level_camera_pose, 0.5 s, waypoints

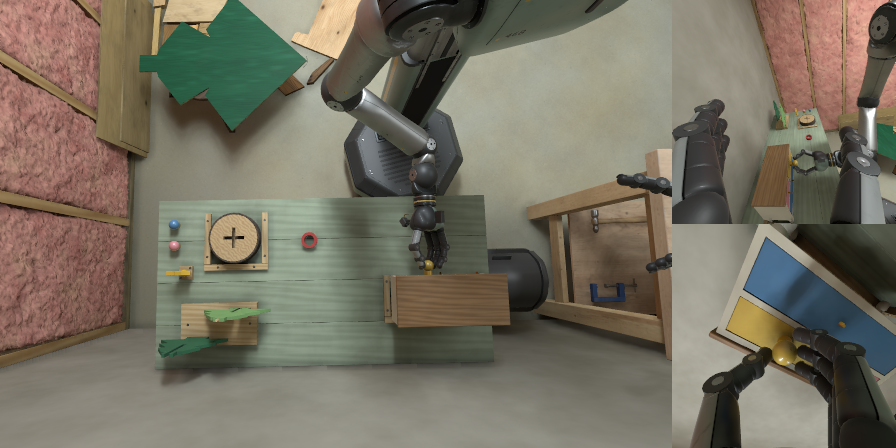R 246 1041 7, 3 1 -100, 81 59 2, 27, tips 0 -22 145, 23 19 146, 0 23 147, -23 19 146. L 508 632 74, -99 7 -13, -10 32 94, 126, tips 0 76 145, 23 -74 147, 0 -74 147, -23 -74 147. Base. Camera 1190, 0 99 10, 100 0 0
R562760252503501400581559502027t500500500i500500500m500500500r500500500 L627658268401507487490532594126t500500500i500500500m500500500r500500500 B500500500

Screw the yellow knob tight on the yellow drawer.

R562760251503500400599510503010t500507497i500497499m500493499r500497499
